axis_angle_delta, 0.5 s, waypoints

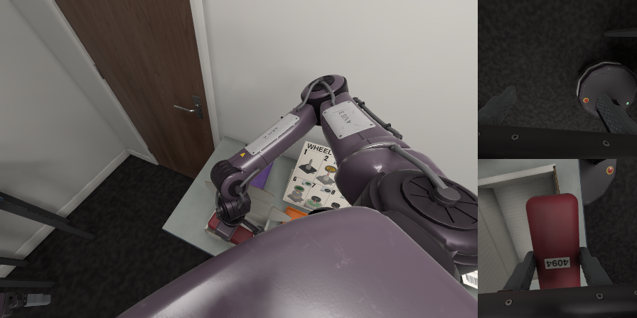R 273 -93 1019, 2 8 -100, -51 86 6, 57. L 353 479 1045, 0 0 -100, 0 -100 0, 110. Base. Head -30 54. Camera 119 -34 1646, 51 -30 -81, -50 -87 0

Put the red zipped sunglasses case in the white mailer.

right position: 1.0 -3.0 -8.7; rotation: -0.64 0.15 0.76 7.4; gripper: 4.5
left position: 0.0 0.0 0.0
base: 0.0 0.0 0.0
